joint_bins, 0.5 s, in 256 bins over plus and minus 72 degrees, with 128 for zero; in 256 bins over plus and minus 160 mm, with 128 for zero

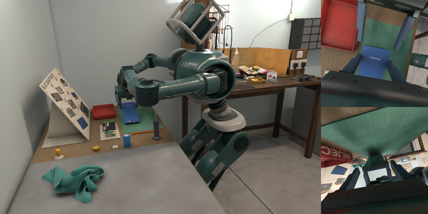R joints 85 71 -98 114 -33 46 -80, 391 -140 65, -1 89 -45, -100 -2 0, 88. L joints 89 16 -85 103 -89 72 -2, 391 -82 63, 1 -38 -92, -100 -1 -1, 75. Torso joints 261. Base. Camera 499 1144 480, -21 -92 -33, -97 24 -4

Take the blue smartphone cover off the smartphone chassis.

125 117 123 129 124 114 130 204 128 128 128 128 128 128 128 150 128 128 128 128
